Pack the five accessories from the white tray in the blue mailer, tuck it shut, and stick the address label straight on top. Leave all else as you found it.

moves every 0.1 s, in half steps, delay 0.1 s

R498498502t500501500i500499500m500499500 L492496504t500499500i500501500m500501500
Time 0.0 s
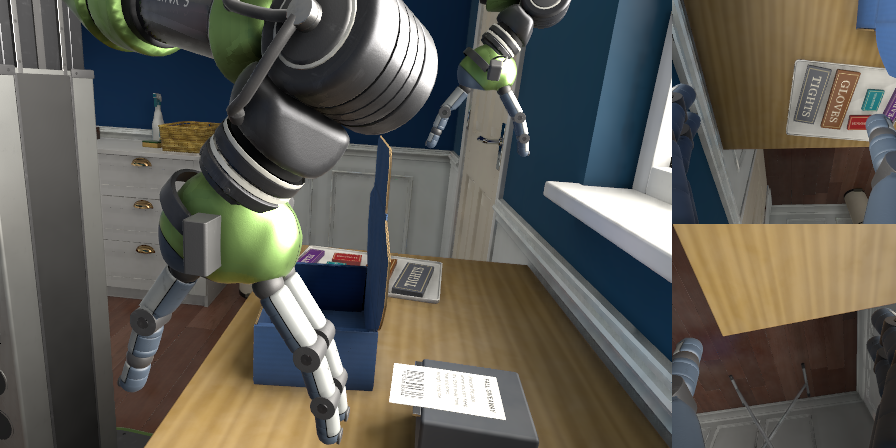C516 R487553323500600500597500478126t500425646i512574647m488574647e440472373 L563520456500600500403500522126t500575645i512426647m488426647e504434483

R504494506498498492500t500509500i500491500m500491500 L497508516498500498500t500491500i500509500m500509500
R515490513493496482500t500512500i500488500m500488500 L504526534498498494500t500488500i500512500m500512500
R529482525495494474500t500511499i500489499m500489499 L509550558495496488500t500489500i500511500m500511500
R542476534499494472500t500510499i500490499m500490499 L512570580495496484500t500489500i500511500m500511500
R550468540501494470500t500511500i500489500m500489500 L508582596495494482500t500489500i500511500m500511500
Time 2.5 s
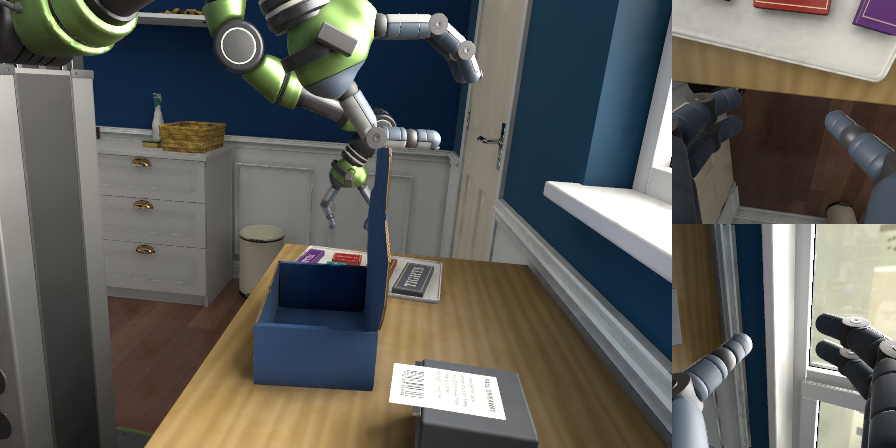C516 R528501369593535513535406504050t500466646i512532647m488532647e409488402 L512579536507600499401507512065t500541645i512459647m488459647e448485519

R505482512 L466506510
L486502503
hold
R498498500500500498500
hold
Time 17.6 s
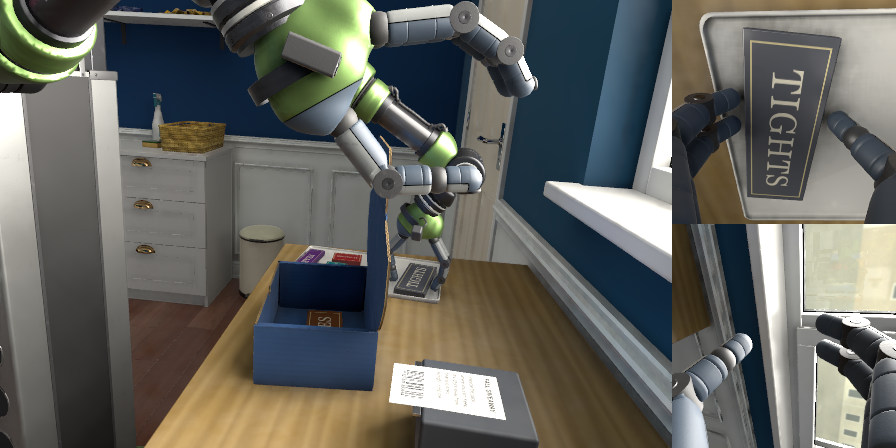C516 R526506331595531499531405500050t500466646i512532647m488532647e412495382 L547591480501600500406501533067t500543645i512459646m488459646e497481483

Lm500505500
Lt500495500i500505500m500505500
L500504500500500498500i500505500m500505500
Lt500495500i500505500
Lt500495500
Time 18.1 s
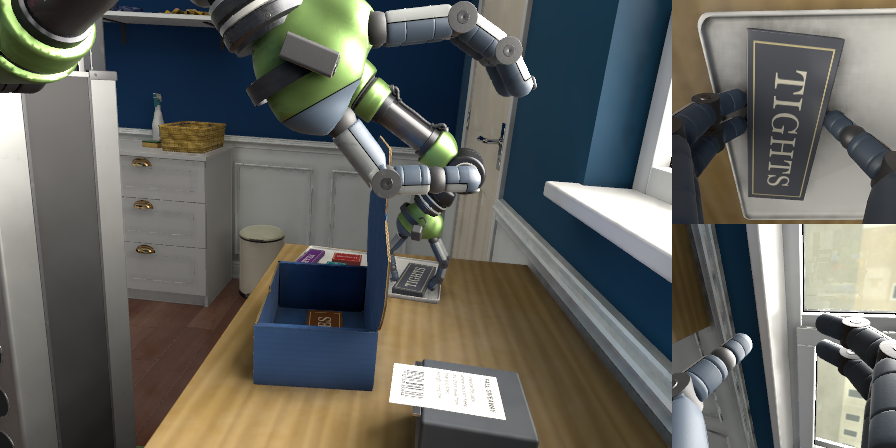C516 R526506331595531499531405500050t500466646i512532647m488532647e412495382 L547591480501600500406501533059t500540645i512464647m488465647e497480483

Lt500497500i500502500m500502500
Lt500492499i500504499m500505499
Lt500488498i500508499m500508499
hold
Lt500488499i500509499m500509499
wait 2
L496482502498500496500
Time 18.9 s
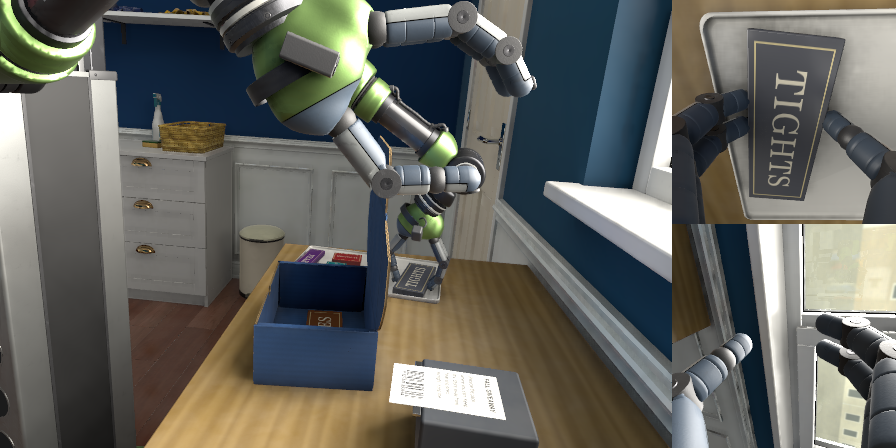C516 R526506331595531499531405500050t500466646i512532647m488532647e412495382 L547591480501600500406501533055t500538645i512466646m488466646e497480483

L494460502498500494500
L478438509498496490500
L457428520497492486500
L429428531497486484500
L406436540497482484500
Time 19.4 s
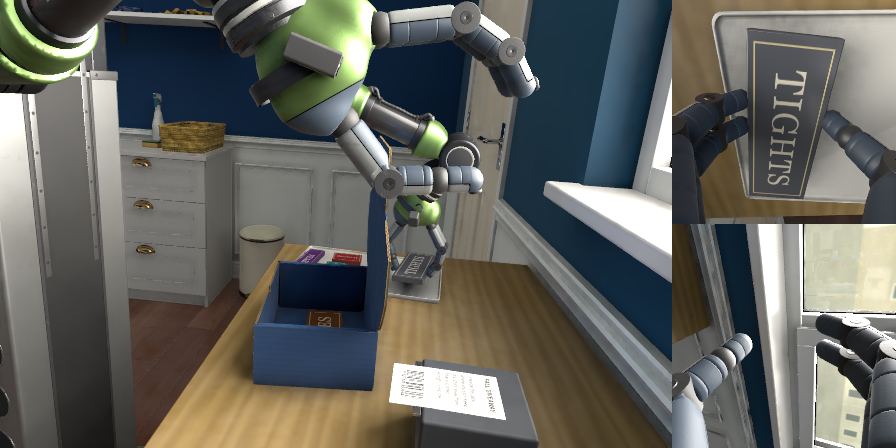C516 R527506331595531499531405500050t500466646i512532647m488532647e412495382 L544582482507600498405507531055t500538645i512466646m488466646e474491487

L388444549497478484500
L378450552497476484500
L376452546497474484500
L373452530497474482500
L378456500497474484500
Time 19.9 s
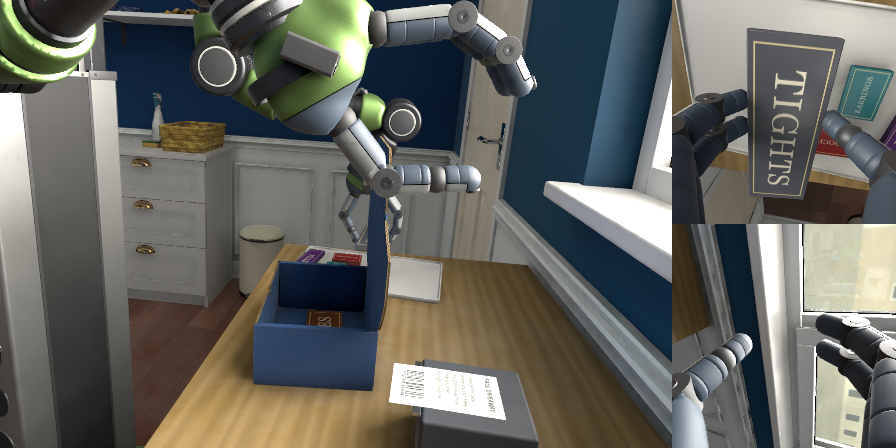C516 R526506331595531499531405500050t500466646i512532647m488532647e412495382 L521570491519598498403519515055t500538645i512466646m488466646e439495489

L396462455497478486500
L424472415498484490500
L455482386
R500500502 L478492373498496498500
L494498366
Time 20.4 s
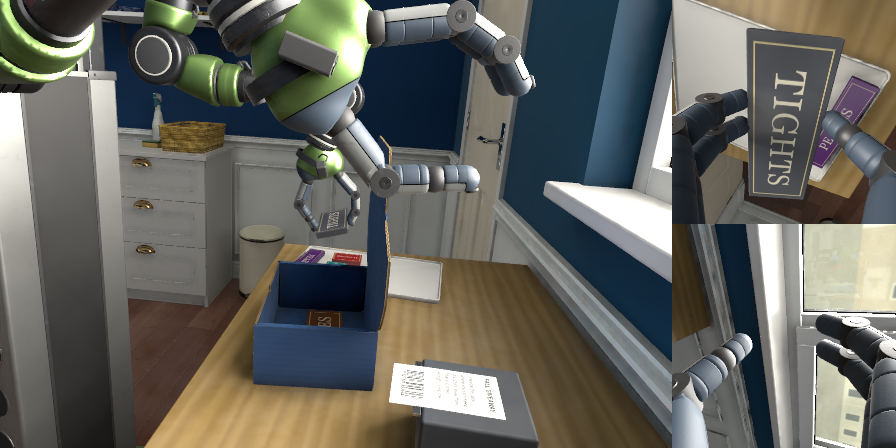C516 R526506331595531499531405500050t500466646i512532647m488532647e412495381 L503564475528596500404528502055t500538645i512466646m488466646e422492495

L500500362
L500500360
L500500360
L500500360
L500500360
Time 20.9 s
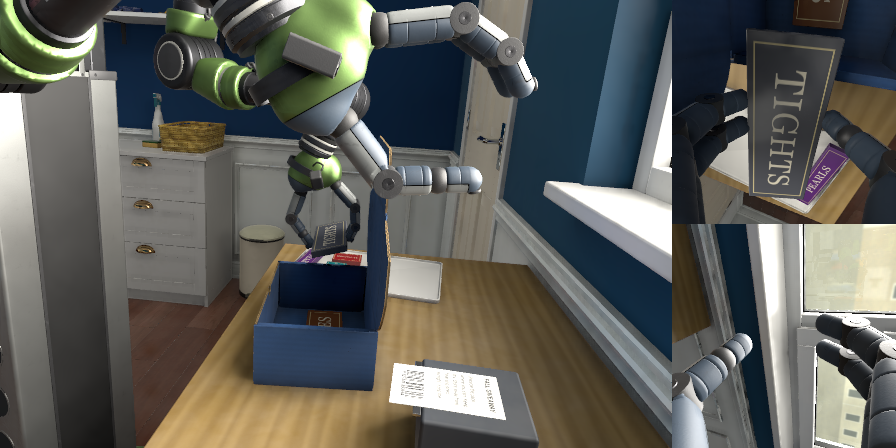C516 R526506331595531499531405500050t500466646i512532647m488532647e412495382 L503564449528596500404528501055t500538645i512466646m488466646e436495497

L500500360
L502504362
L500516368498500502500
L499538388498500504500
L495566424498500506500
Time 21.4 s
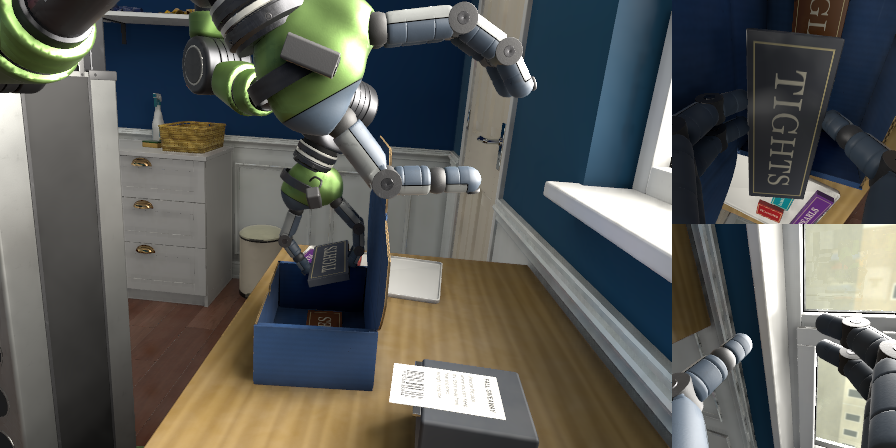C516 R526507331595531499531405500050t500466646i512532647m488532647e412495382 L504566420527596500404527501055t500538645i512466646m488466646e451495484

L492584460498500508500
L491588486498500508500
L494578498498500508500
L496562500
L496546502500500504500t500493499i500505499m500506499
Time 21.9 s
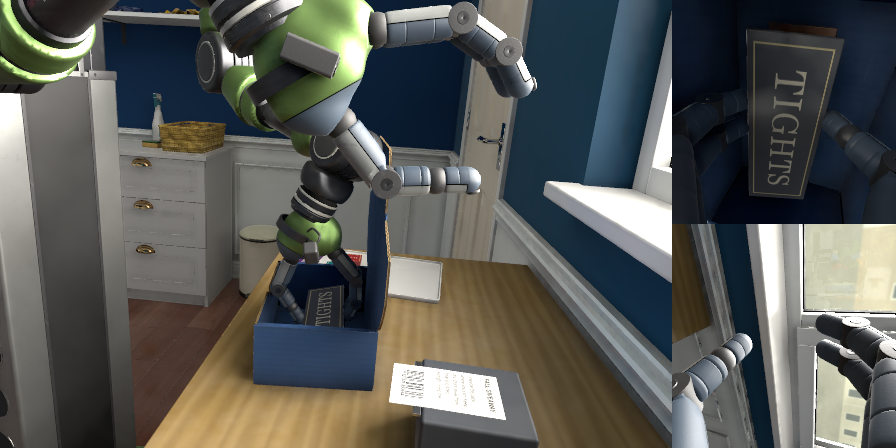C516 R526506331595531499531405500050t500466646i512532647m488532647e412495382 L502582413522598500402522501055t500538645i512466646m488466646e457494476

L498526502t500499500i500501500m500501500
L500510502t500501500i500499500m500499500
Lt500502500i500498500m500497500
Lt500503500i500497500m500497500
hold
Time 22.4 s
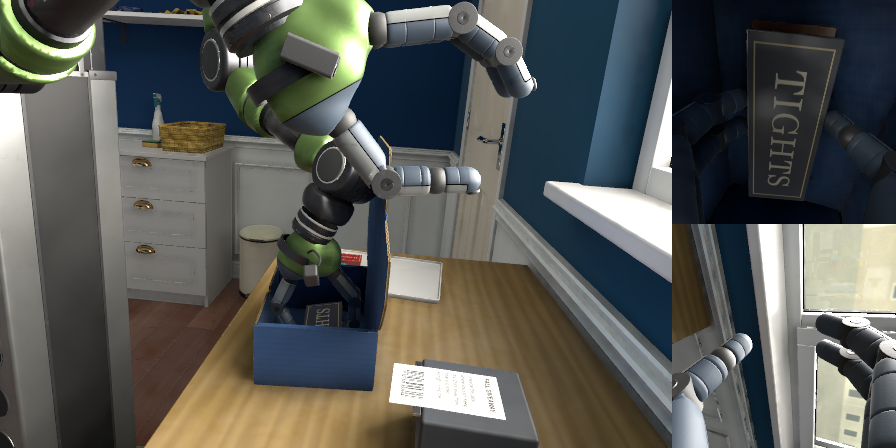C516 R526506331595531499531405500050t500466646i512532647m488532647e412495382 L502587413521598500402521501059t500540645i512464646m488464647e458494474

Lt500501500i500497500m500497500
hold
L498496502t500499500i500498500
L498476502500502498500
L500450504498502496500
L502416508498500492500
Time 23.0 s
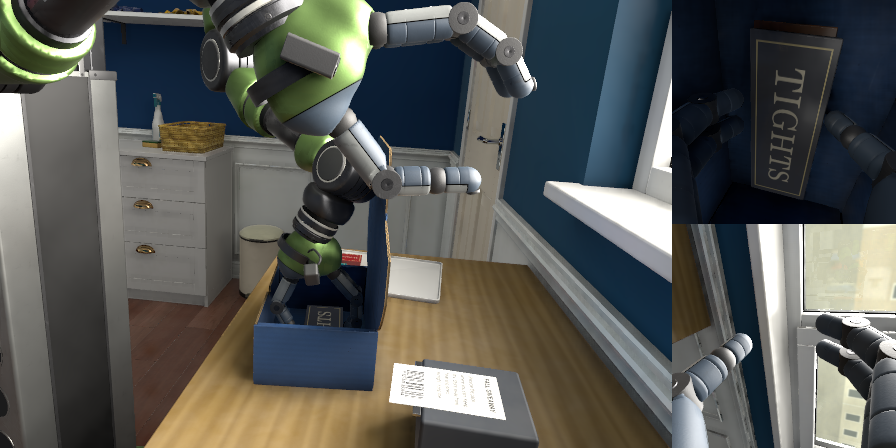C516 R526507331595531499531405500050t500466646i512532647m488532647e412495382 L502585413521598500402521502063t500541645i512461646m488461647e457494475

L503394520500500490500t500502500i500497500m500497500
L502400550500500490500t500504500i500495500m500495500
L502424588500500492500i500496500m500496500
L499458618
L498480634
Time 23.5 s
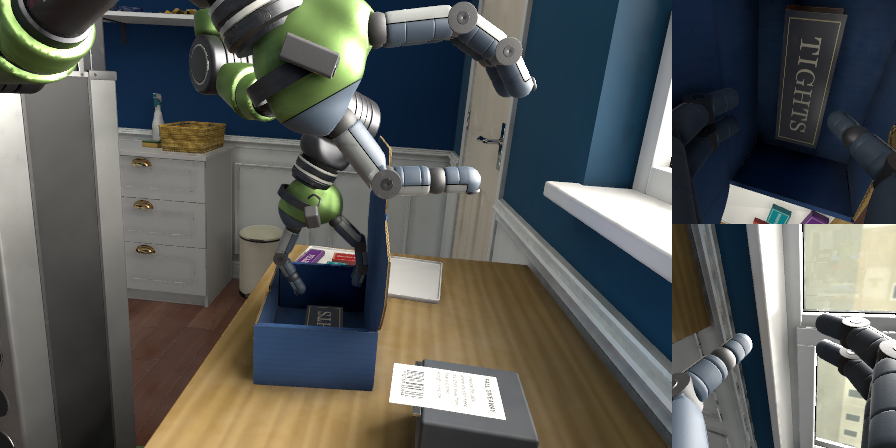C516 R526507331595531499531405500050t500466646i512532647m488532647e412495382 L503567422527596499404527501070t500544645i512457646m488457647e447496488

L496494640
L497500642
L494500640
L494502638
L496502638
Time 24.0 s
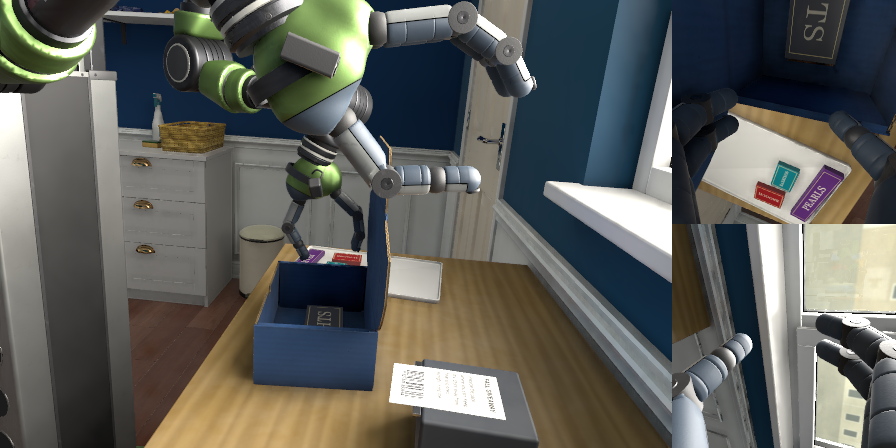C516 R526506331595531499531405500050t500466646i512532647m488532647e412495382 L503565451527596498404527501071t500544645i512457646m488457647e431494498

L500506638502500500500
L506512638502502504500
L514522637504504506500
L522534633504508510500
L532542629505510514500
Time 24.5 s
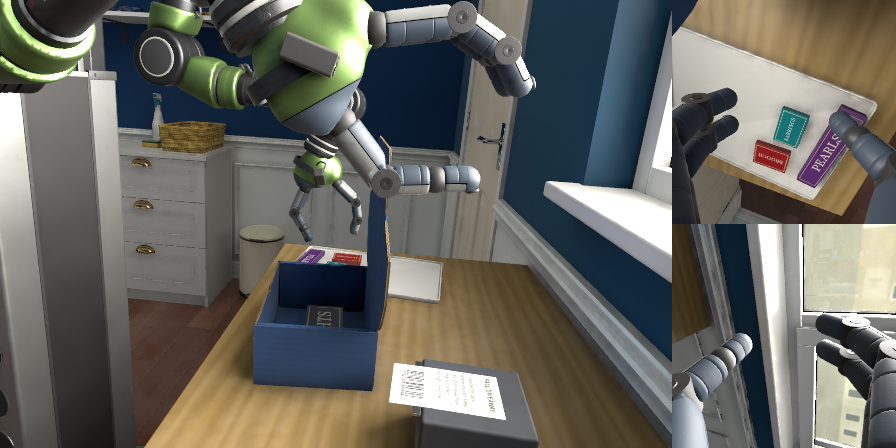C516 R526506331595531499531405500050t500466646i512532647m488532647e412495382 L505568480525597498403525503071t500544645i512457646m488457647e425493492

L538548626503512518500
L542552622503512518500
L539546608503512516500
L532538587503510514500
L519524557
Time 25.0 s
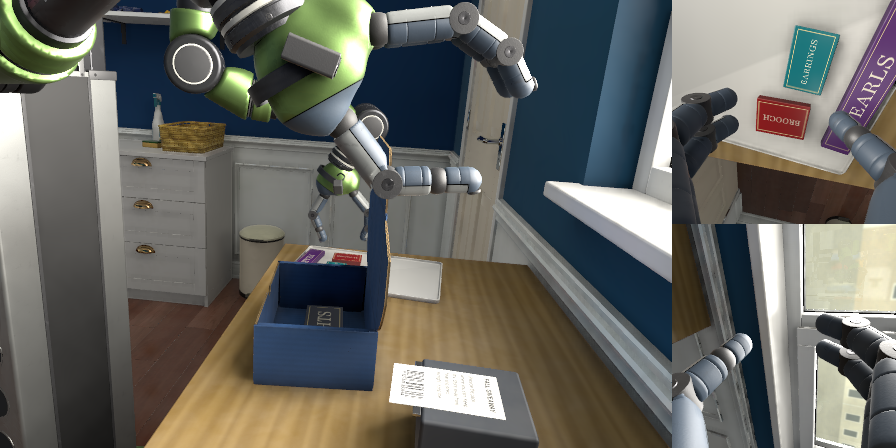C516 R527507331595531499531405500050t500466646i512532647m488532647e412495382 L512578505513599497402514511071t500544645i512457646m488457647e442496489

L509512530
hold
L500498502502500500500
hold
hold
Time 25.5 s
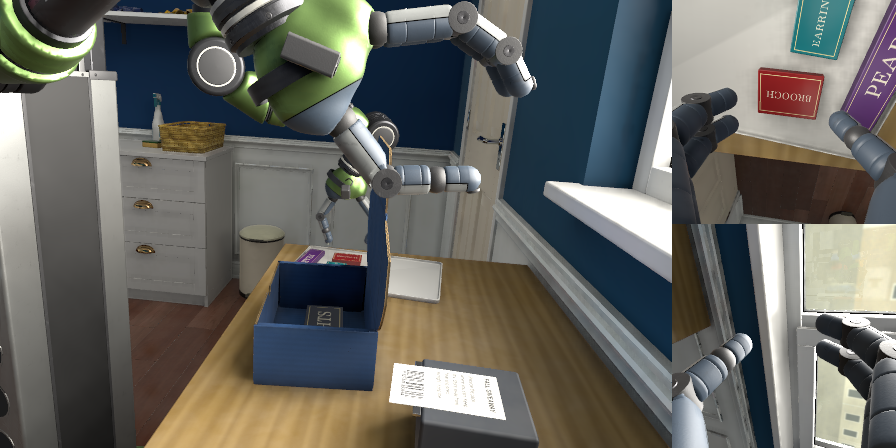C516 R526506331595531499531405500050t500466646i512532647m488532647e412495382 L514580510510599498401511513071t500544645i512457646m488457647e446496490

hold
L500518500500500504500
L500536500502500508500
L502548500503500512500
L500548500503500512500
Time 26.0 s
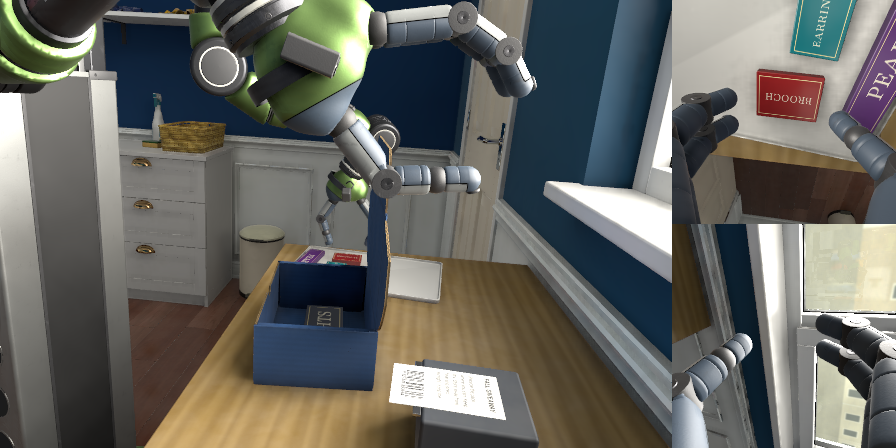C516 R526506331595531499531405500050t500466646i512532647m488532647e412495382 L514585510507600499401507513071t500544645i512457646m488457647e450496490

L500542500500500510500
L498534500
L498520500500500504500
hold
Lt500495500i500504500m500504500
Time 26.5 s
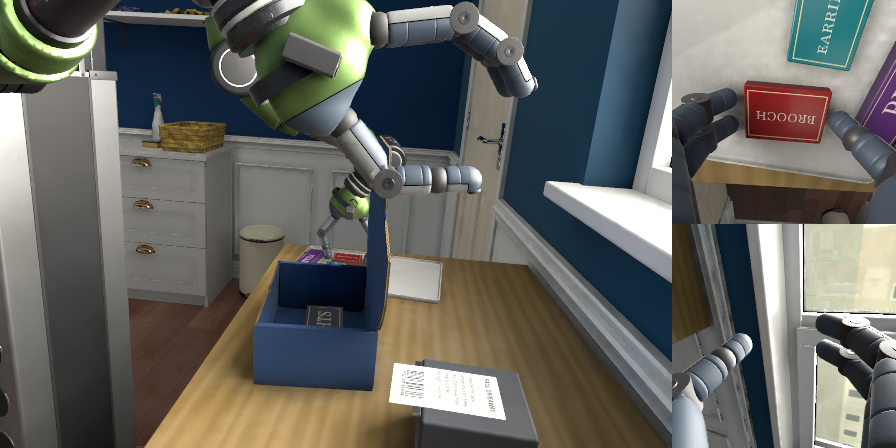C516 R526506331595531499531405500050t500466646i512532647m488532647e412495382 L515591510501600500401501513071t500544645i512457646m488457647e456495492

Lt500494500i500505500m500505500
hold
Lt500495500i500505500m500505500
Lt500495500i500505500m500505500
Li500505500m500505500
Lt500495500i500505500m500505500
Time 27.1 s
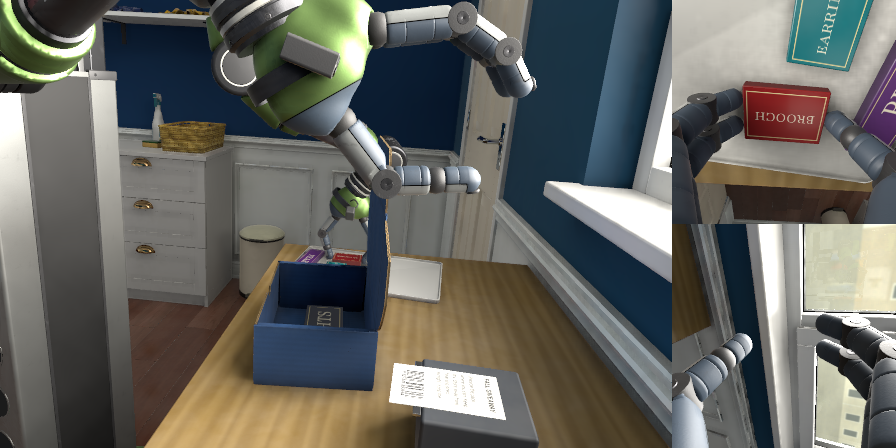C516 R526506331595531499531405500050t500466646i512532647m488532647e412495382 L514591510501600500401501514061t500540645i512462646m488462646e456495492

Lt500496500i500503500m500502500
Lt500492500i500505500m500505500
Lt500488499i500508499m500508499
hold
Lt500488499i500509499m500509499
Li500509499
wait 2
L498478500500500494500
L496452496498498490500
L489426474497496486500
L478414447497494482500
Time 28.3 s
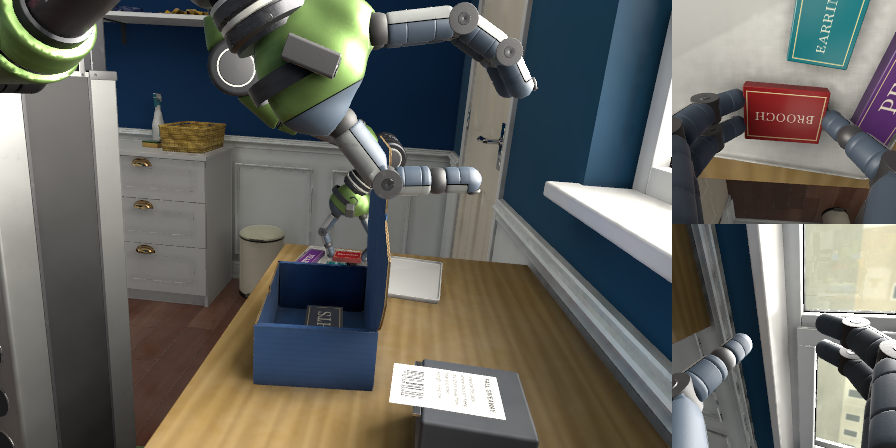C516 R527507331595531499531405500050t500466646i512532647m488532647e412495382 L514587510504600499401504513058t500538645i512463646m488463646e450496490

L466420415499492480500
L459430396499490480500
L459440384499490480500
L458446380497490480500
L462452378497492482500
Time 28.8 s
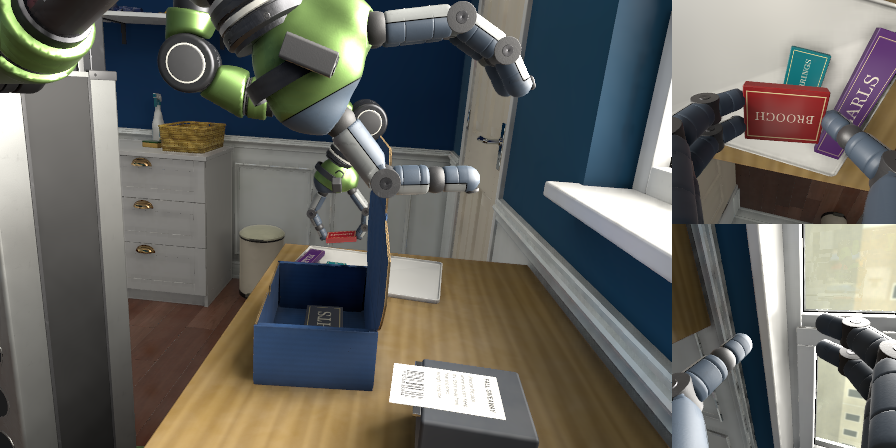C516 R526506331595531499531405500050t500466646i512532647m488532647e412495382 L508571491518598500402518507058t500538645i512463646m488463646e429494490

L468458373495492484500
L476470369495494488500
L484480365
L492488362498498496500
L498494362
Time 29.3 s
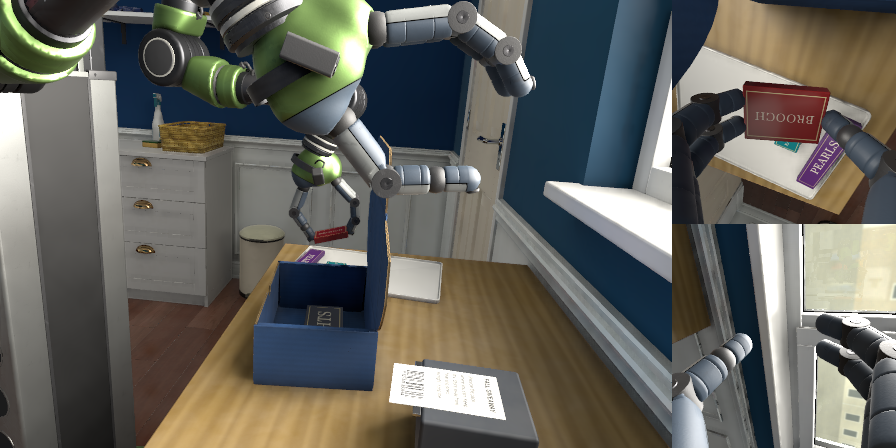C516 R526506331595531499531405500050t500466646i512532647m488532647e412495382 L503564464527596500404527502058t500538645i512463646m488463646e428494498

L500498360
L500500360
L500498360
L500500362
L500504364498500502500
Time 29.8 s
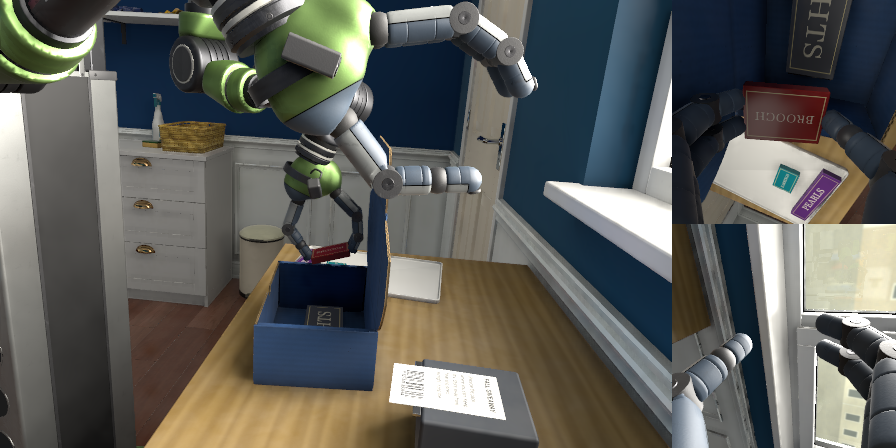C516 R526506331595531499531405500050t500466646i512532647m488532647e412495382 L504564434528596501404528502058t500538645i512463646m488463646e444496491

L498516372
L497542400498500506500
L493568432498500508500
L492580466498500510500
L491578488498500508500
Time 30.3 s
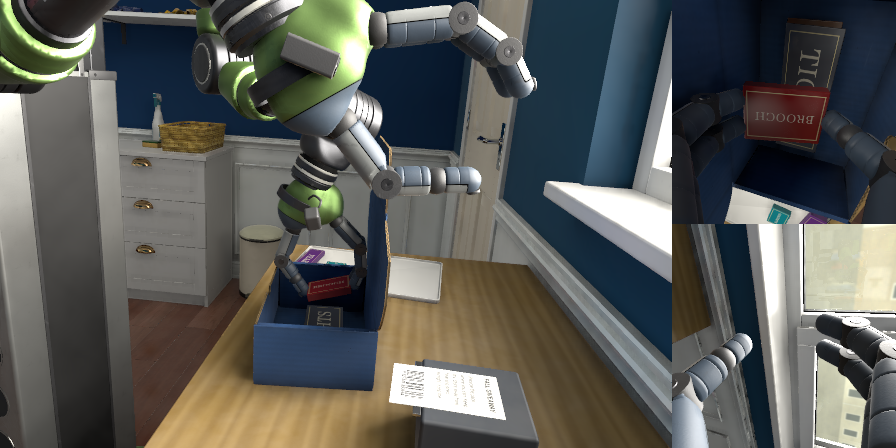C516 R526507331595531499531405500050t500466646i512532647m488532647e412495382 L503572412525597501403525501058t500538645i512463646m488463646e455494477

L494566498498500506500
L496552502498500504500t500491498i500507499m500507499
L498530502t500497500i500502500m500502500
Lt500501500i500499500m500499500
L500502502t500502500i500498500m500498500
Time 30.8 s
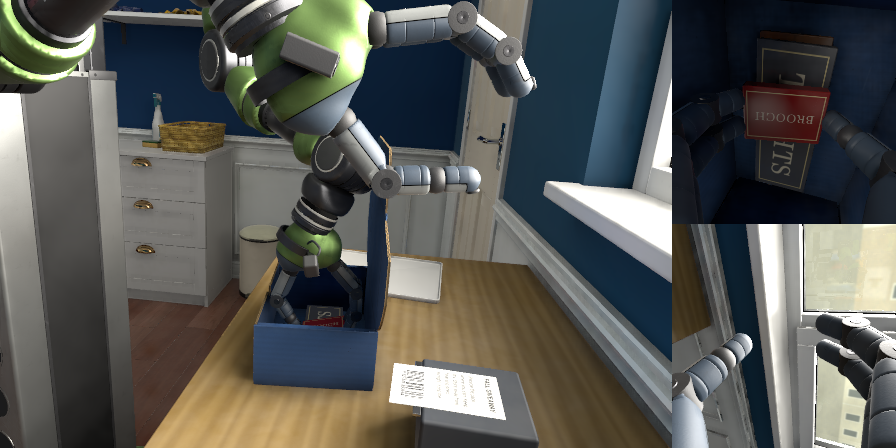C516 R526506331595531499531405500050t500466646i512532647m488532647e412495382 L502584411521598500402521501059t500539645i512462646m488462647e458494474

L500500502t500503500i500497500m500497500
hold
Lt500502500
hold
hold
L500474502
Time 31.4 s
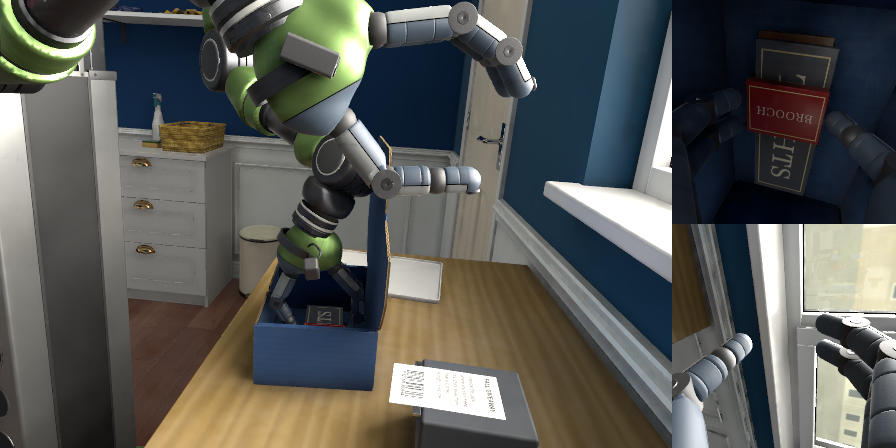C516 R526507331595531499531405500050t500466646i512532647m488532647e412495382 L502584411521598500402521501066t500542645i512459647m488459647e458494474

L500446504500502496500
L503414514500502492500
L503402530500500490500t500496500i500504500m500504500
L503416564500500490500t500495500i500505500m500505500
L501444598t500495500i500505500m500505500
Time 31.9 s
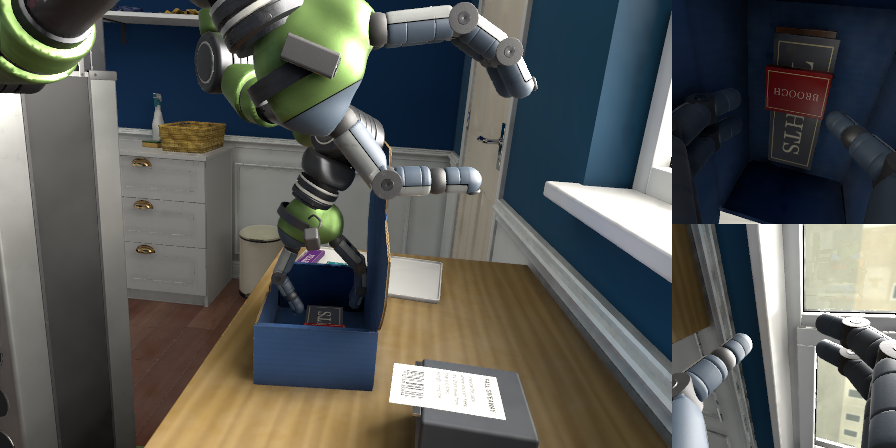C516 R526507331595531499531405500050t500466646i512532647m488532647e412495382 L503570414525597499403525502062t500540645i512461647m488461647e452495482

L498472622500500496500t500495500i500505500m500505500
L498490632i500503500m500503500
L496498634i500502500
L496500634t500496500i500503500m500503500
L496500634t500499500i500501500m500501500
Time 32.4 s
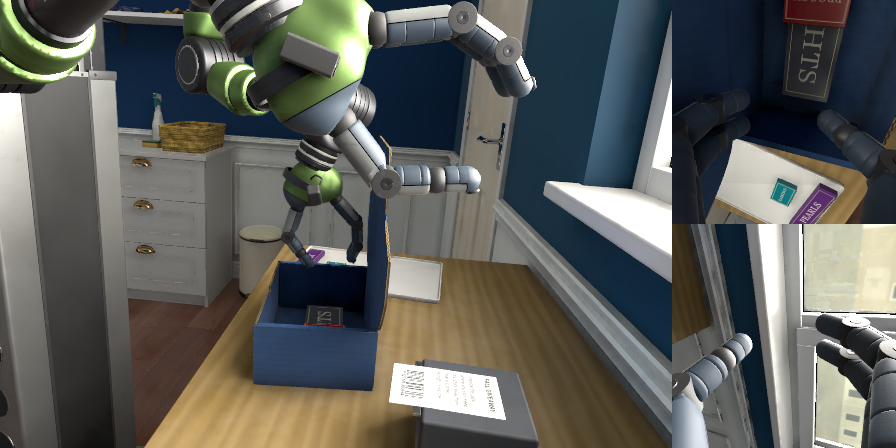C516 R526506331595531499531405500050t500466646i512532647m488532647e412495382 L503565439527596499404527502052t500535645i512466647m488466647e438495496

L496500634
L496502632t500501500
L498506632502502500500t500501500
L502518630502506506500
L508532628504510510500
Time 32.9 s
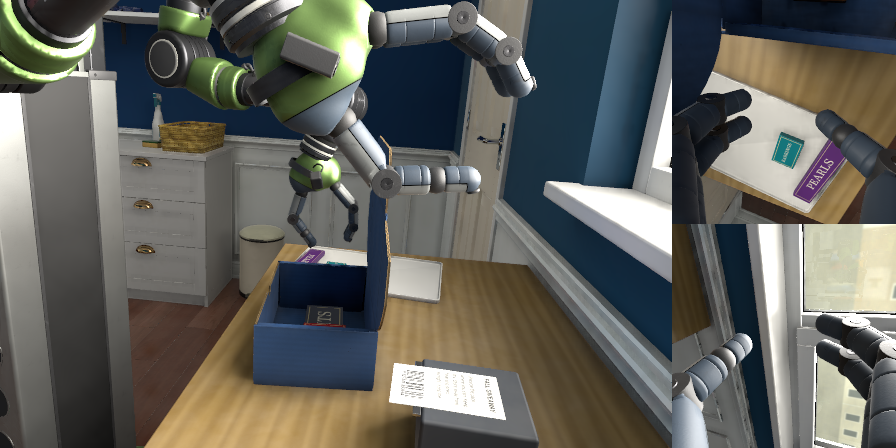C516 R526506331595531499531405500050t500466646i512532647m488532647e412495382 L503566470526596498404526503050t500534645i512467647m488467647e425493496

L514550620505518516500
L519562609505522520500
L520562587505524522500
L517554565503520520500
L512534539503514512500
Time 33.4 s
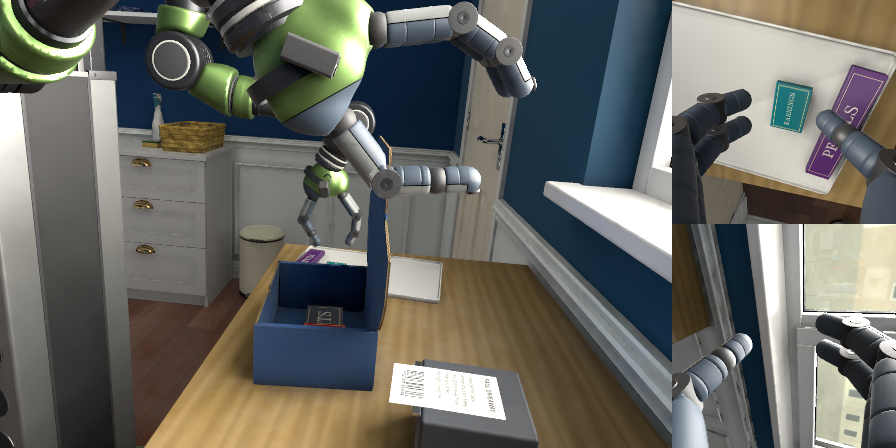C516 R526507331595531499531405500050t500466646i512532647m488532647e412495382 L506577490514599497402514516050t500534645i512467647m488467647e434495490

hold
L500504506502502502500
hold
hold
hold
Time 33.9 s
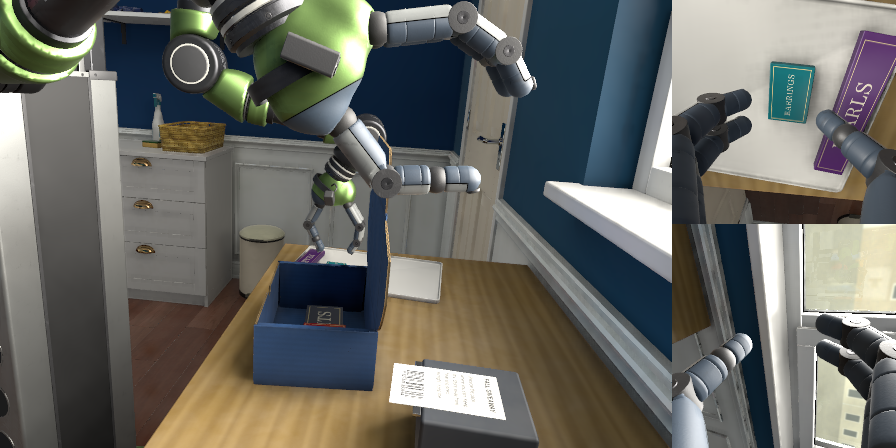C516 R526506331595531499531405500050t500466646i512532647m488532647e412495382 L507580493510599498403510520050t500534645i512467647m488467647e437495489

hold
L500516500502500504500
L500534500502498508500
L500548500503498512500
L500548500503498512500
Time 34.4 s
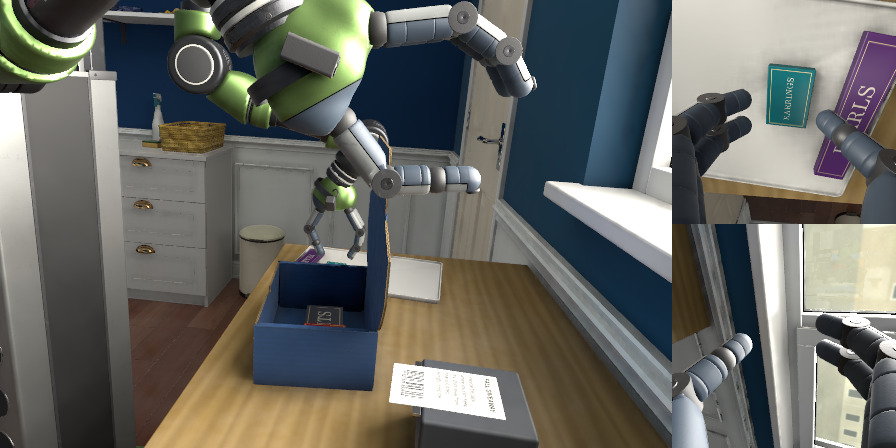C516 R526506331595531499531405500050t500466646i512532647m488532647e412495382 L507585493506600499402506520050t500534645i512467647m488467647e441496489

L500542500
L498532500500500506500
L496520500
hold
Lt500496500i500504500m500504500
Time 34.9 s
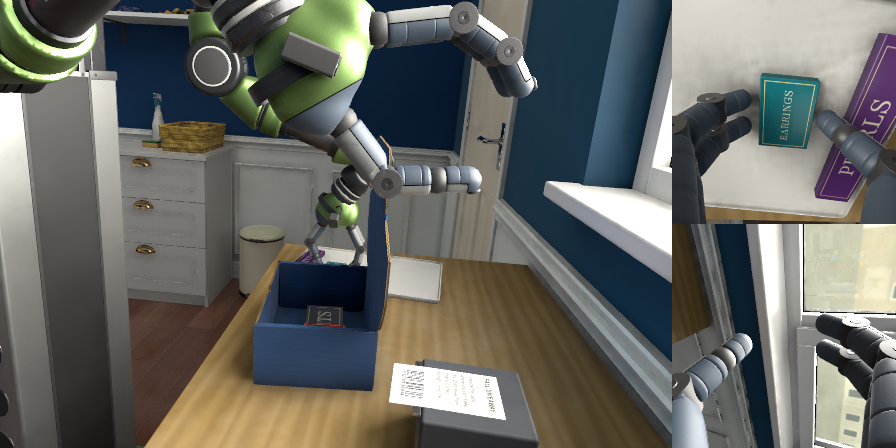C516 R526506331595531499531405500050t500466646i512532647m488532647e412495382 L507591493501600500402501519050t500534645i512467647m488467647e447496490

Lt500490501i500505500m500505500
Li500505500
Lt500495500i500505500m500505500
Lt500499500i500505500m500505500
Lt500496499i500502499m500502499
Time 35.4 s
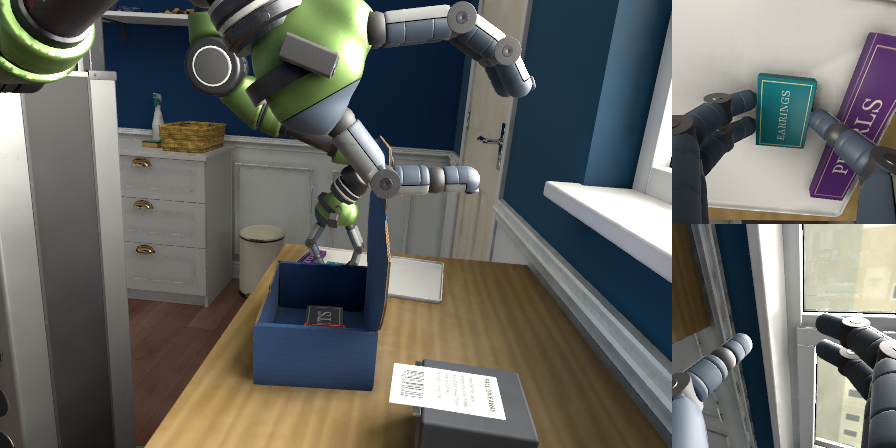C516 R526507331595531499531405500050t500466646i512532647m488532647e412495382 L507591493501600500402501519040t500529646i512473647m488472647e447496490

Lt500491498i500504499m500504499
Lt500487496i500506498m500506498
Lt500487497i500507498m500507498
hold
Lt500489498
hold
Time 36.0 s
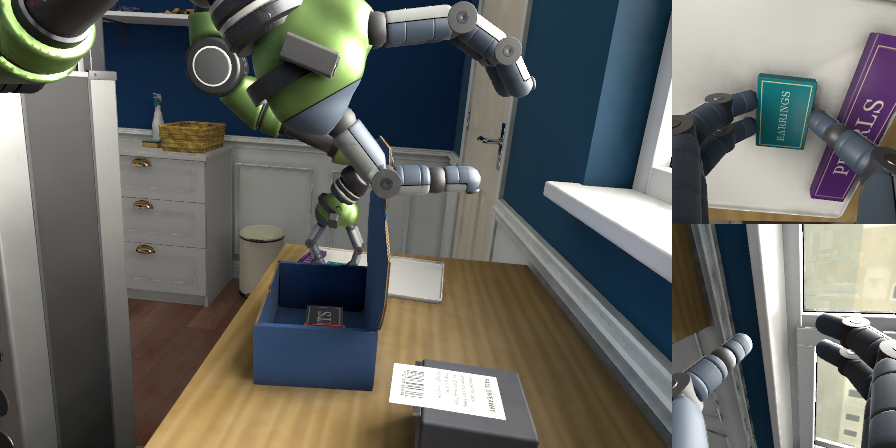C516 R526506331595531499531405500050t500466646i512532647m488532647e412495382 L507591493501600500402501519037t500527645i512473646m488472646e447496490

hold
L500476500500500490500
L498446496497500482500
L489416478497494476500
L482400455497488472500
L477400425497480472500
L476408403497476474500
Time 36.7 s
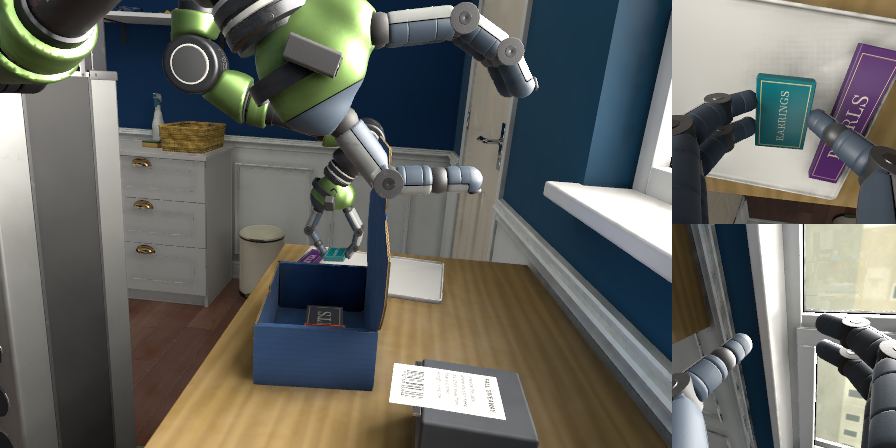C516 R526506331595531499531405500050t500466646i512532647m488532647e412495382 L506578488515599499402515515037t500526645i512472646m488472646e431494491

L479426385495478480500
L484444375495482486500
L492464366496490490500
L496480360498494494500
L499490358
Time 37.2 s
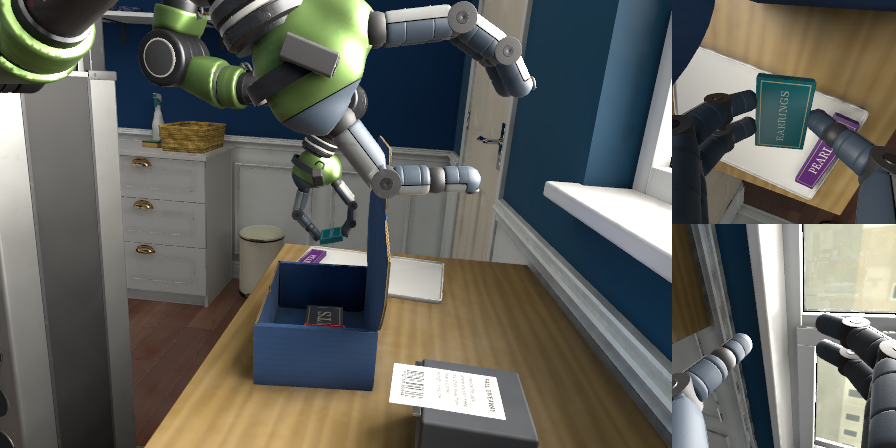C516 R526506331595531499531405500050t500466646i512532647m488532647e412495382 L503564464527596500404527502037t500526645i512472646m488472646e428494498

L501496356
L501504358498500502500
L500514364
L497542390498500506500
L495568424498500508500
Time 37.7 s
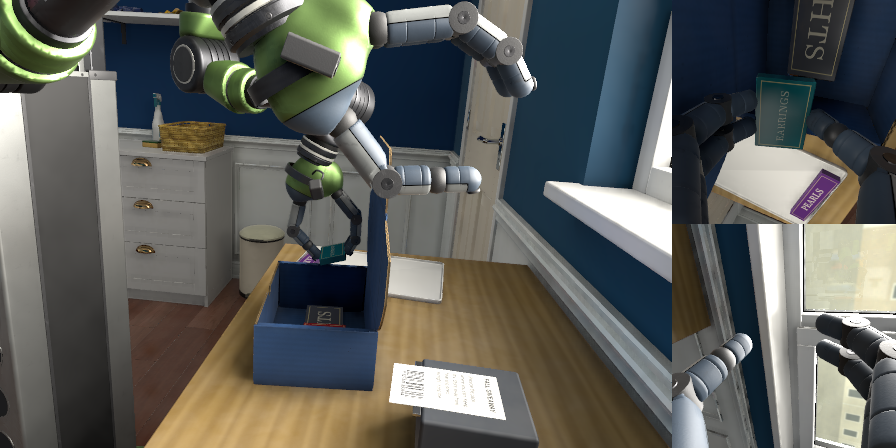C516 R526506331595531499531405500050t500466646i512532647m488532647e412495382 L504565434528596501404528501037t500526645i512472646m488472646e444496491

L492584458496500510500
L493582484496500508500
L494570496498500506500
L494556502498500506500t500493498i500506499m500506499
L498532500t500498500i500502500m500502500
